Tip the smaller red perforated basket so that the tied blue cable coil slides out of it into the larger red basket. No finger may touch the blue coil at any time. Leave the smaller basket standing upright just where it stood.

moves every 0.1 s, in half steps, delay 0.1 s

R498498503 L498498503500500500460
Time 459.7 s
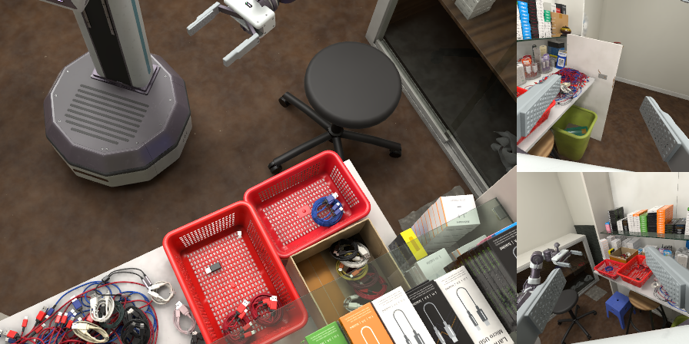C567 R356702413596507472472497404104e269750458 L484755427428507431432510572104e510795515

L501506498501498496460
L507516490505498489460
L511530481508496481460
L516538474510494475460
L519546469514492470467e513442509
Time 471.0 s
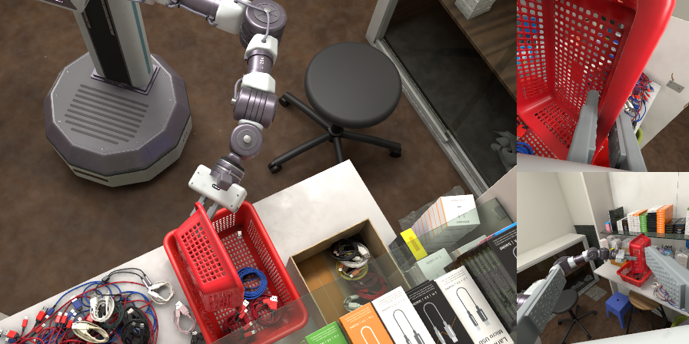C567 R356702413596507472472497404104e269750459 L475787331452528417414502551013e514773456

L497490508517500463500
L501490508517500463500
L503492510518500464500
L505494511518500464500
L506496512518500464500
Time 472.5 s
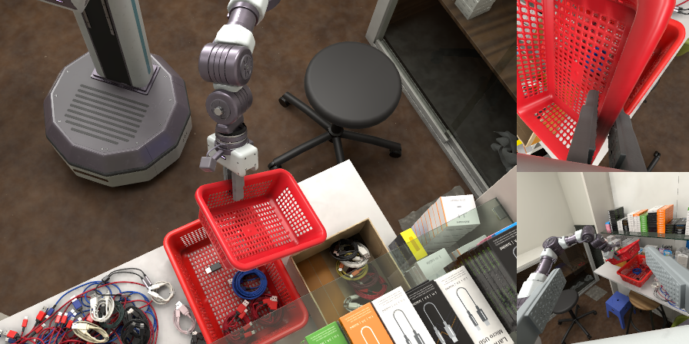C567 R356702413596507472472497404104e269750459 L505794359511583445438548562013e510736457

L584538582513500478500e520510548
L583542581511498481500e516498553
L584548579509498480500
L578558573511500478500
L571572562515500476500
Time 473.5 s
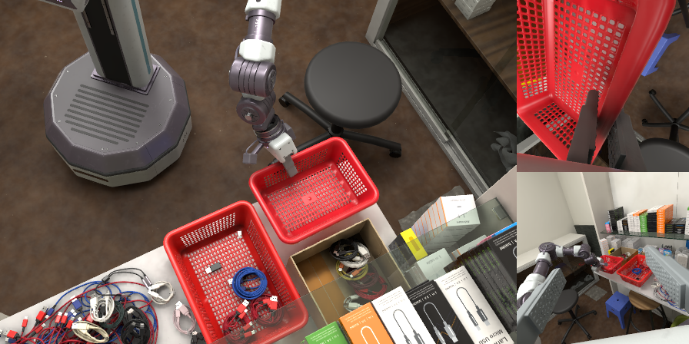C567 R356702413596507472472498404104e269750458 L536830384544582464459554573013e515744464

L491550489502500494500
L481532482
L482520484
L487508491
hold
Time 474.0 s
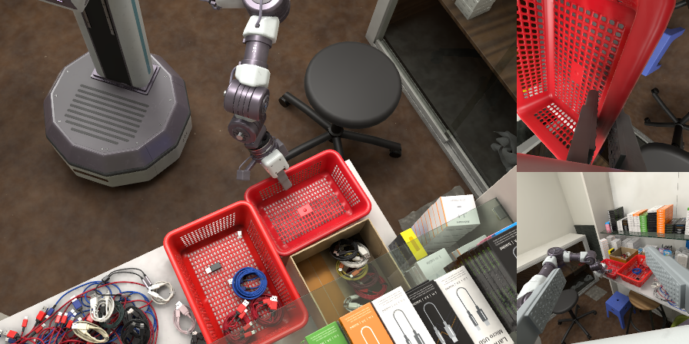C567 R356702413596507472472497404104e269750459 L533838380546581465460555574013e515753459

hold
hold
L500500503502500501534
L500498503
L491482509500498500500
L477460518
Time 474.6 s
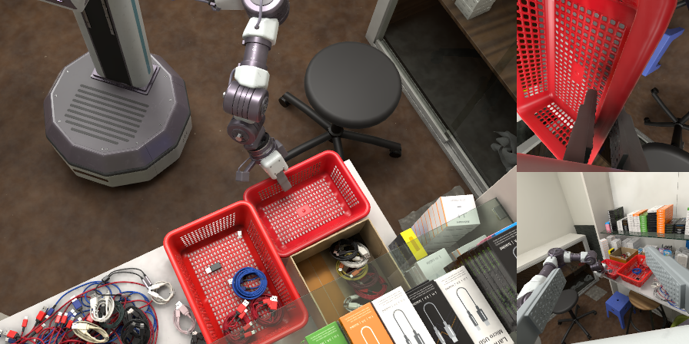C567 R356702413596507472472497404104e269750459 L533838380546582466460554574020e515753458

L463434528
L456420535
L453414538e491436516
L456418538e481412513
L464434531e474412506
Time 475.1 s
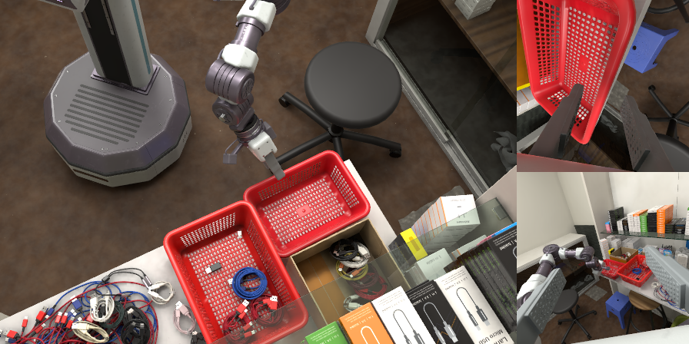C567 R356702413596507472472497404104e269750459 L524823386546581465460555573047e514744462

L472450522e475430504
L484472513e484460501
Le493482500
hold
hold
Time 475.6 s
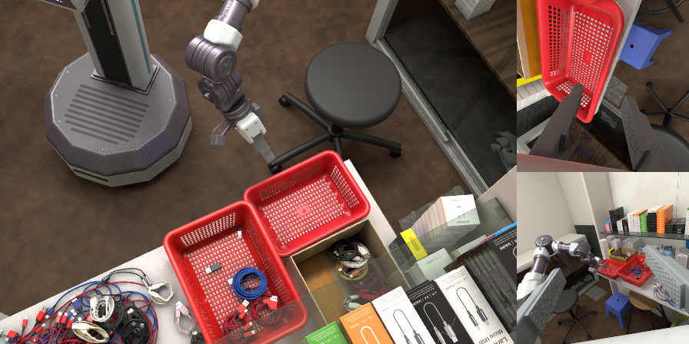C567 R356702413596507472472497404104e269750458 L519813391546582466460554574047e509729464

hold
L498496503
hold
hold
hold
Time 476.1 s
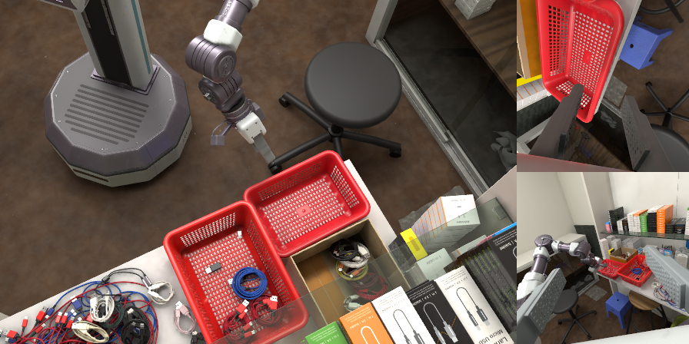C567 R356702413596507472472497404104e269750458 L519813391546582466460554574047e509728464

hold
hold
hold
hold
hold
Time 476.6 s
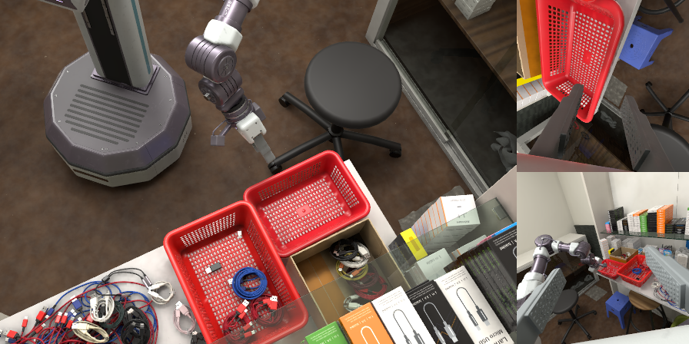C567 R356702413596507472472497404104e269750458 L519813391546582466460554574047e509728464

done
